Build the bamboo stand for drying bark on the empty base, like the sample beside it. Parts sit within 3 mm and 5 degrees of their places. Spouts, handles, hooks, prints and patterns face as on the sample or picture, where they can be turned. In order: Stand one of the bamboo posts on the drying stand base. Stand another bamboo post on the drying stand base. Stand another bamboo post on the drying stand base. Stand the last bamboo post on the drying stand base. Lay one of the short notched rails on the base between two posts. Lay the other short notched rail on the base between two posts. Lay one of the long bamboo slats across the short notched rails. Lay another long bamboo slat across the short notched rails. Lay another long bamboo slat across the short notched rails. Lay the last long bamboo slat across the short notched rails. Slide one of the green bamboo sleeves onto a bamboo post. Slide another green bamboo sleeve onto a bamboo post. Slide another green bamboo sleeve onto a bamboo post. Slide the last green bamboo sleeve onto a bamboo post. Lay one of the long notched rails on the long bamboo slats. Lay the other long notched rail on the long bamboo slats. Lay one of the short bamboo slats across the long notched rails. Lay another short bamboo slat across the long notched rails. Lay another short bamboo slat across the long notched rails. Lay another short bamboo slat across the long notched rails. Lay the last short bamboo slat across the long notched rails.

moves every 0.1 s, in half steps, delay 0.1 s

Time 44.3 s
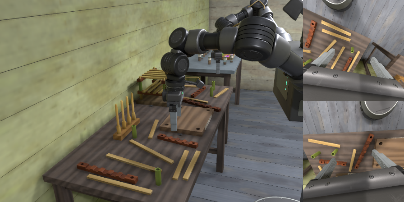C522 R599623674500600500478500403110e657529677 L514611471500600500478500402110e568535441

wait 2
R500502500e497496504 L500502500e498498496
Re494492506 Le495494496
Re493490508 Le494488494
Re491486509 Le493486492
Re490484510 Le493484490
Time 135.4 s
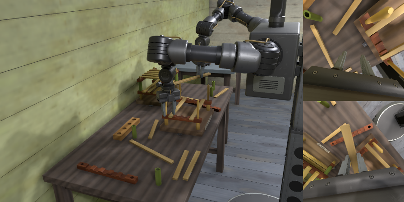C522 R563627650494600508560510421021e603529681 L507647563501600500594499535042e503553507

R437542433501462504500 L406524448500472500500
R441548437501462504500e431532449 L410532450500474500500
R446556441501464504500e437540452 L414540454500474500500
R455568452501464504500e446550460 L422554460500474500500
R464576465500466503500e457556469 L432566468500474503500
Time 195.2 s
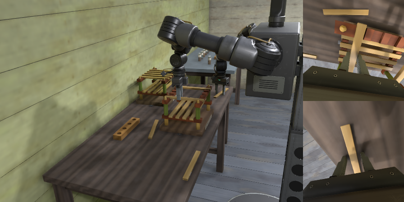C522 R615679717500600501421500561042e660570705 L529636594500600500540500592021e517538541

hold
R500500500500500500460 L499502499500500500510
R500500500500500500460
R500500500500502500462
hold
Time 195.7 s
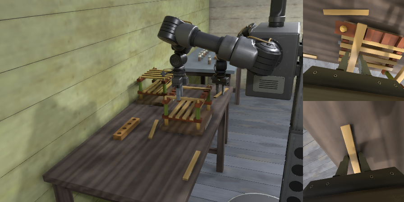C522 R615679717500600501421499561021e660570705 L528637594500600500540500592031e517538541

R501500499500500500500
hold
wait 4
L501498501
hold
hold
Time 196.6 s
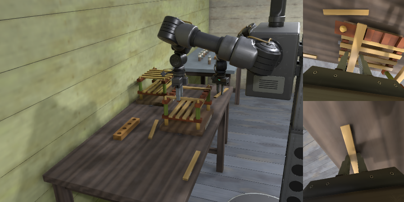C522 R615679717500600501421499562021e660570705 L529636594500600500540500592031e517538541

hold
R499482496 L499480499500498500500
R492462488 L496460498500494500500
R477448467 L486456494500482500500
R464442443 L474464489500470500511
R453444429 L459472486500464500500
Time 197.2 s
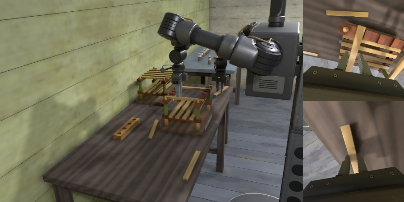C522 R612671712500600501421499562021e661566705 L527629594500600499531500595031e517534538

R448448423e462476503 L452478484500462500500
R445448420e450476500 L451480483500460500500
R448450420e443474498 L451482483500460500500
R448452420 L453482481500462500500
R452454425 L451484483500462500500
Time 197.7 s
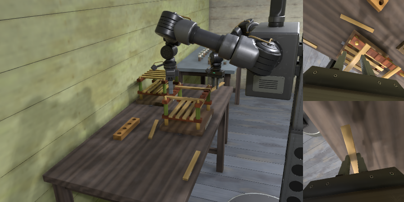C522 R598657691500600501421499562021e648560705 L514623589501600500495500600042e514532531

R459460435 L450488484500460500500
R469470452 L451492483500460500500
R483484475 L452500484500462500500
L452508484500462500500
L457522486499462501500
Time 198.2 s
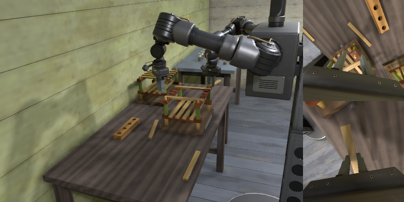C522 R589649678500600501421499562021e639557704 L501622585501600500460500592042e511535527

L461532487499462501500
L468542489500462500500e490530495
L475544491501462501500
L480550494501460501500
L485550495500460500500
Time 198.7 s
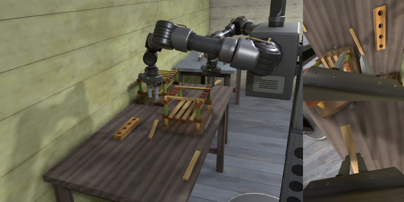C522 R589650679500600501421499562021e639557704 L492631582501600500430500572042e509544526

L487552495500460500500
L492554497499462501500
L494554497499462501500
L496552498501462501500
L497552500501462501500
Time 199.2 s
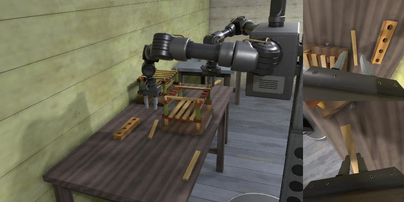C522 R589650679500600501421499562021e639557704 L489646581500600500409500542042e507556527

L497554500500464500500
L499566499500474500500
L501578499500486500500
L501574499e507546513
L500562500e508536512
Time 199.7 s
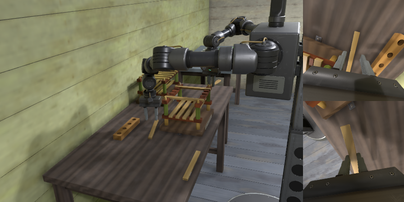C522 R589650679500600501421499562021e639557704 L489664581500600500402500519042e508569530

L500534500
hold
hold
L500500500
hold
L501502499
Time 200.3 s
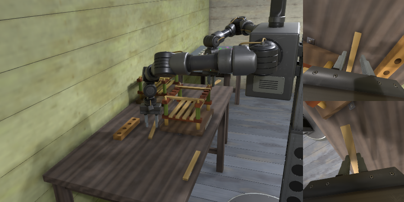C522 R590650679500600501421499562021e639557704 L489670581500600500402500519042e509572530

L501508499
L500518500500498500500
L500534500
L500544500
L500538500
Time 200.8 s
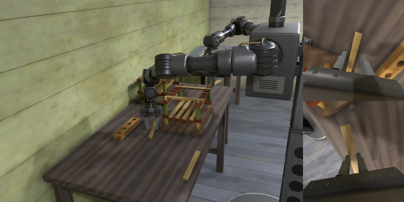C522 R590650679500600501421499562021e639557704 L489675581500600500402500519042e510577532

L499522499
L500510500
hold
L500500500
L500500500500500500460
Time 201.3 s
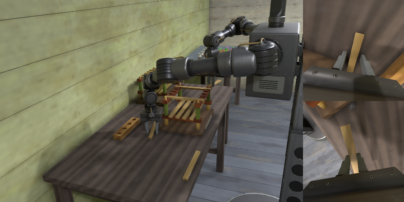C522 R590650679500600501421499562021e639557704 L489680581500600500402500518042e511579533

L500500500500500500460
L500498500500500500460
hold
L500500500500500500472
hold
L501500499
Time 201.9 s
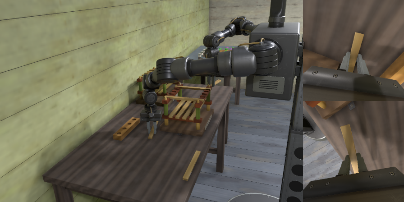C522 R590650679500600501421499562021e639557704 L489680581500600500402500518021e511579533

hold
hold
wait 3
L500478500
L500452500
L499422499
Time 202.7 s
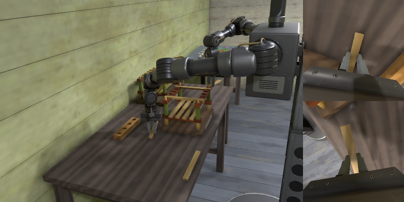C522 R589650679500600501421500562021e639557704 L489677581500600500402500519021e510576531

L499404499
L500392500e488424484
L501394501500502500500e493420487
L501408501500508500500
L501424507500514500500
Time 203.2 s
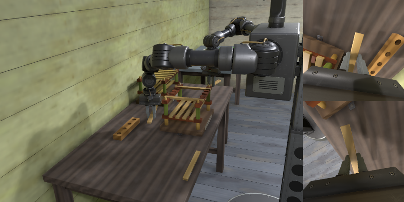C522 R589649679500600501421499562021e639557704 L489651581499600500402499520021e507557527

L501442518500524500500
L502448534500534503500
L503452547501538504500
L505454553501538504500
L508458555501538501500
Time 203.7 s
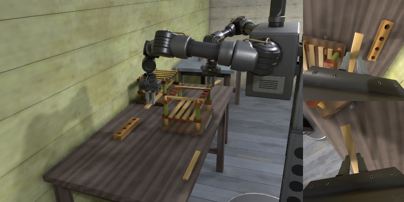C522 R589650679500600501421499562021e639557704 L489636589498600501411498545021e511548535

L509460557501538501500
L511462556503536503500
L514464553503536503500
L518466549503538503500
L522464545504538502500
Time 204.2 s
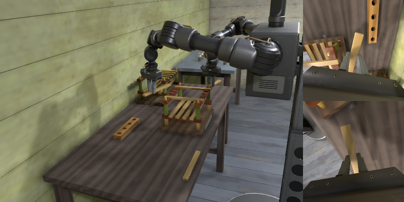C522 R589650679500600501421499562021e639557704 L492626604497600503432495573021e520541547

L527466538504538502500
L533466532503538500500
L540468523503536500500
L545470516503536500500
L552474506503538500500e505462485
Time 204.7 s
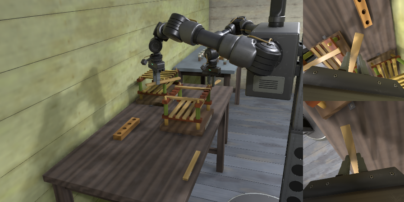C522 R590650679500600501421499562021e639557704 L501617613497600507461492592021e524534550

L559478499503538500500
L568484491503536500500
L574494486503538500500
L571510483503538500500
L564526481504538499500
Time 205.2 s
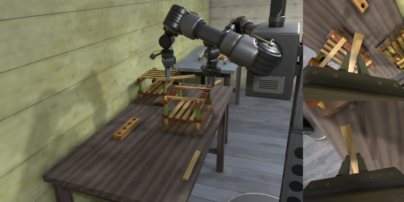C522 R590650679500600501421499562021e639557704 L518613611499599510496490599021e523527543

L550542483503538497500
L533550488503536497500
L520550492501536499500
L513550496503534500500
L507548499501526499500
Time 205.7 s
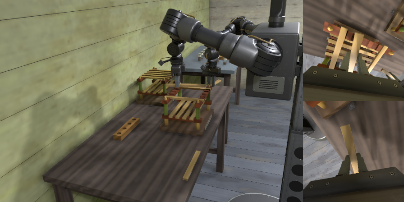C522 R589650679500600501421499562021e639557704 L529625608504599512530487595021e519534542

L503542497501516499500
L501524499
hold
L500500500
hold
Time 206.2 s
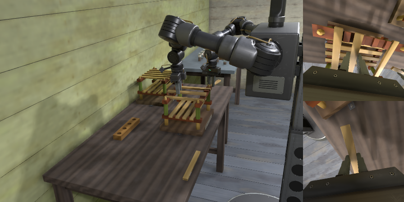C522 R589650679500600501421499562021e639557704 L529632608506599513539486591021e518538543

L500502500
L497510497500502500500
L496518496
L493514493
L495506488
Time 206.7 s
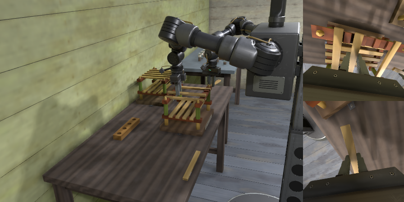C522 R590650679500600501421499562021e639557704 L529635608506599512540486591021e518539543

L497502491497500503500
L500502497493500504500
L501508501484502506500e532492546
L501510501478502509500
L501506501484500509500
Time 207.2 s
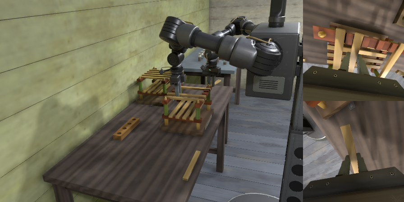C522 R589650679500600501421499562021e639557704 L528636607503600504540495591021e523538550

hold
hold
hold
hold
L500502500500500500510
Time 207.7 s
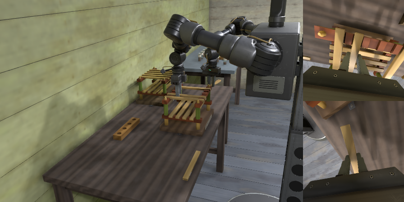C522 R589650679500600501421499562021e639557704 L528636607500600500540500591021e524538552

hold
hold
hold
hold
hold
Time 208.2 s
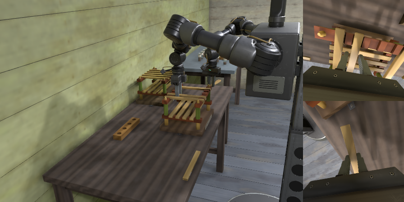C522 R589650679500600501421499562021e639557704 L528637607500600500540500591031e524538552

R497480497500508500500 L500478500
R493460493501518501500 L500454497500504500500
R485444481503526503500e483452491 L501440483500514500500
R476438471504532502500e468436486 L503442462500524500511
R465440459503536500500e448434477 L504460436500532500500
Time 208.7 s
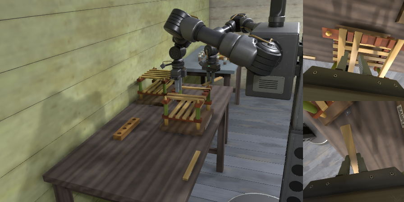C522 R586639675498600502434497575021e636548702 L529626603500600500549500587031e524529547

R457450450503536500500e439444472 L504484417499534499500
R451458447504536502500e433454469 L503504407499536499500
R450466446504536502500e430464466 L505520405499536499500
R448472444503536503500e427458456 L508528408500536500500
R447476443503536503500e425456449 L508534408500538500500
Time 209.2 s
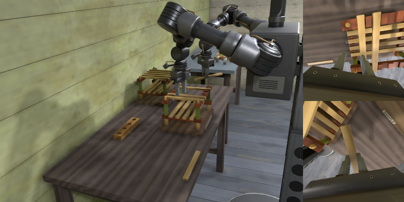C522 R574628662498600506462494592021e618536693 L530627580500600500575501566042e516525529

R447480440503536500500e424468448 L508536408499538499500
R447482440503536500500e428480446 L505538408499536499500
R446484441504536502500 L506540410500536500500
R447484440504536502500e433476437 L508542411500536500500
R447486440504536502500e436470428 L508540411499536499500e467546429
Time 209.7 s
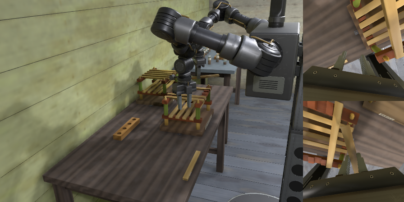C522 R559624645500600509495491599021e598529678 L532638555500600500593500537042e509530513

R448488441503536500500e440480430 L505538411499536499500e470554424
R447494440503536500500 L506540410500538500500e475560420
R447500440503534500500 L506540412500536500500e479562413
R454518447504534499500 L506542412500536500500e488558413
R462532456503532500500 L506542412500536500500e496564411
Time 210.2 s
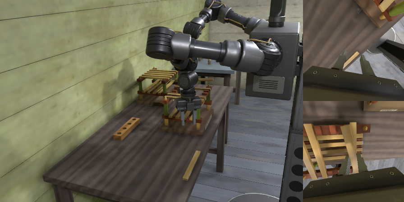C522 R546624630505599512528487595021e582528659 L533649531500600500600500503042e503546491

R477542472503524500500 L506544415500536500500e502572402
R492544488501514501500 L507550417500538500500e509566404
R499528499 L506558424500538500500e516570406
L507560437500534500500e523576410
R501500501500500500500 L504556455499528501500
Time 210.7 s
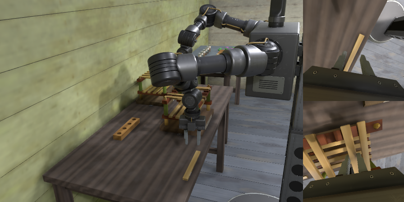C522 R542632626506599512539486591021e577535655 L535663511500600500595500470042e506565465

L502548473499522501500
L500530489500512500500
hold
hold
hold
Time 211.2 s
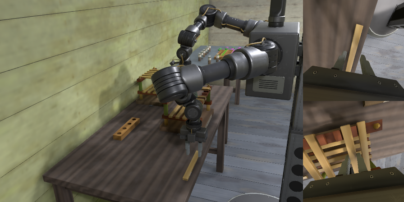C522 R542632626506599513539486591021e577535655 L535670507500600500592500460042e508571461

hold
hold
R497510500 L500508503500502500500
R496520498 L498520504
R495518494 L497534503
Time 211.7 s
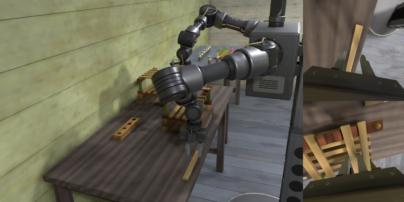C522 R542634626506599513539486591021e576536655 L535672507500600500591500460042e508572461

R496508490 L499544501
R497502491497500500500 L501538499
R500502497493500501500 L501524499
R503506500484500506500 L500510500
R503510503478500509500
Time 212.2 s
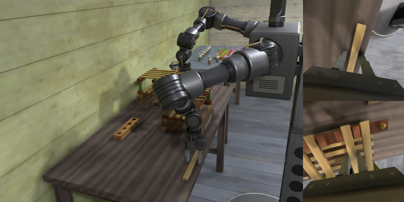C522 R541636625504600507539492592021e577538658 L535680507500600500591500460042e509578461

R501506504483500508500
R501502501
hold
hold
hold
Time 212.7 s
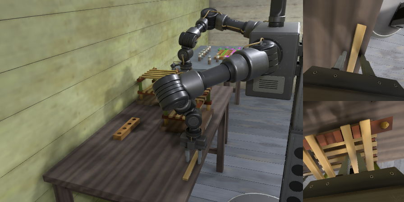C522 R541636625500600500539500592021e581540664 L535680507500600500591500460042e509578461

R500502500500500500510 L501500501500500500460
L501500501500500500460
L500500500500500500462
hold
hold
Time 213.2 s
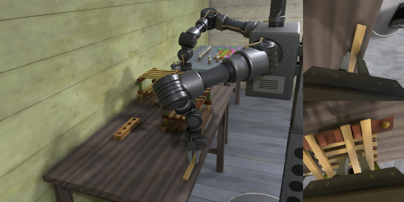C522 R541637625501600500539500592031e580540664 L535680507500600500591500460021e509578461

hold
R501480501 L500480500500496500500
R504460507 L500456503500492500500
R516454529 L498428507499482499500
R529462552 L498410515499472499500e485430514
R541474577e530488527 L495402530497468497500e486418526
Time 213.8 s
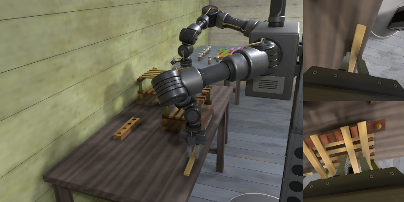C522 R543629629500600500539500592031e586534669 L534668508501600500595499469021e507568462

R549484591e567482563 L491402541497468497500e487416536
R552486600 L487406553499466496500e491420546
R554488597 L485416563499466496500e494424552
R553486595 L483422576500466497500
R549490591 L483432581500466497500
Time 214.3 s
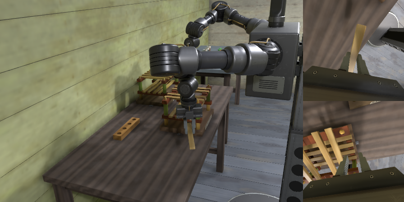C522 R557625653500600500539500592031e606531685 L531644522504600500600496500021e505547474

R541492579 L483440590500466497500
R530494559 L482446596500466497500
R516496532 L485454599502466496500
L489460600503466497500
L492466603501466499500e507472584
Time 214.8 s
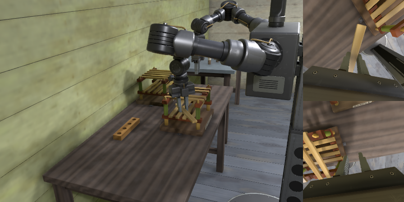C522 R565623669500600500539500592031e617532691 L527629547506600502595493531021e505537494

L498470603501466499500e511476585
L503472606503466497500e513484581
L509474606503466497500
L512476607501466499500
R501500499 L516478605501466499500
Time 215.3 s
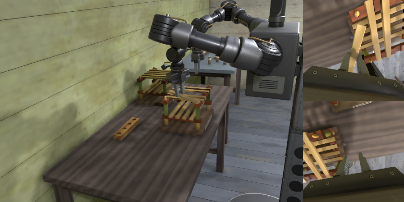C522 R565623669500600500539500592031e617532691 L528621575508600505580491560021e509533517

L522482608504466499500
L524488606504466499500
L529498604504466499500
L529510602504468499500
L525532589503468500500
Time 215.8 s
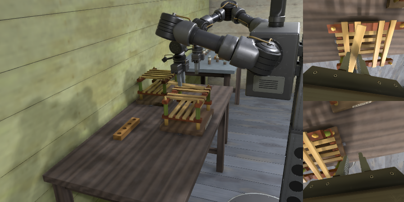C522 R565623669500600500539500592031e617532691 L534618603507599510557488581021e518535541

L520552569503470500500e527538562
L511562539503478500500
L504556516503488500500
L500536500501494499500
hold
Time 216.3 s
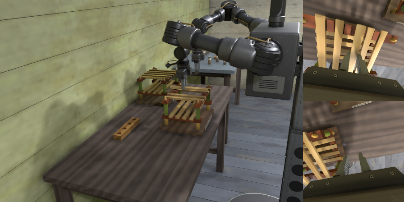C522 R565623669500600500539500592031e617532691 L538631616505599512540486591021e521545550

hold
hold
L499510499500502500500
L494520497
L493516493500502500500
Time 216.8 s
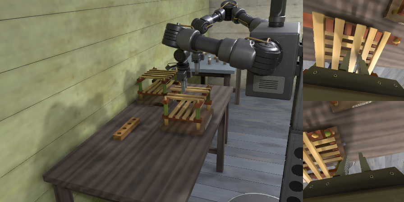C522 R565623669500600500539500592031e617532691 L538633616506599513540486591021e521547550

L493506490
L497502491497500503500
L500504497493500504500
L501508501484502509500
L501510501478502512500
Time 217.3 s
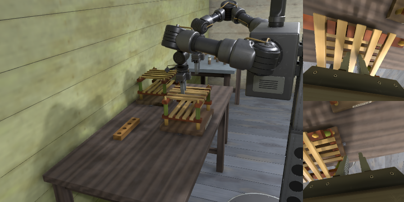C522 R565623669500600500539500592031e617532691 L536635615504600509540490591021e523547553

L501508501486500508500
L501502501494500503500
hold
hold
hold
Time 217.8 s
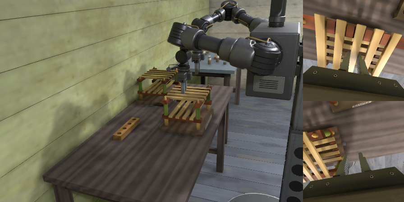C522 R565623669500600500539500592031e617532691 L537636615500600500541500591021e528546558

L500502500500500500510
hold
hold
hold
hold
